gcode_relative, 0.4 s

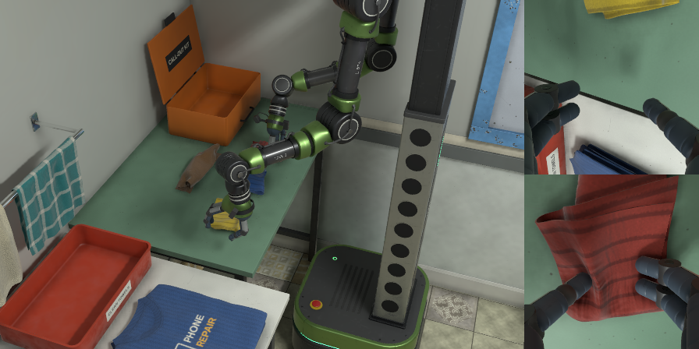R 383 -20 19, 0 -2 -100, 1 -100 2, 40, tips 0 -27 144, 12 30 146, -12 30 146. L 364 510 92, 46 0 -89, -89 0 -46, 59, tips 0 38 145, 12 -37 147, -12 -38 147. Base. Camera -241 1843 1401, 27 -75 -60, -94 -35 1

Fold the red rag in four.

T1 G91 G1 X0.0 Y0.0 Z0.0 A0.0 B0.0 C0.0 S17.6
T1 M100 (thumb) 0.0 3.2 -0.1
T1 M100 (index) 0.0 -4.8 0.1
T1 M100 (middle) 0.0 -4.8 -0.8
T2 G91 G1 X0.0 Y0.0 Z0.0 A0.0 B0.0 C0.0 S59.1
